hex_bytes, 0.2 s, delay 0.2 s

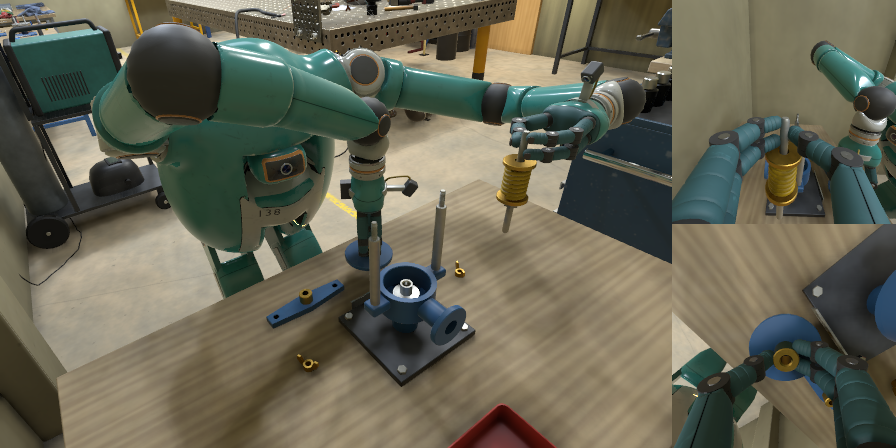R 31 461 609, 0 100 1, -1 1 -100, 18, tips 0 -18 145, 12 17 147, -12 17 146. L 246 239 523, -83 1 -56, -56 -1 83, 5, tips 0 12 145, 12 -10 146, -12 -10 147. Base. Camera 536, -4 56 83, 100 6 0

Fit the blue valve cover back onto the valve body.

83695862F80080A7E4F96800800800800800800800800800800800800800800800FFF800800800800800800800800800800800800
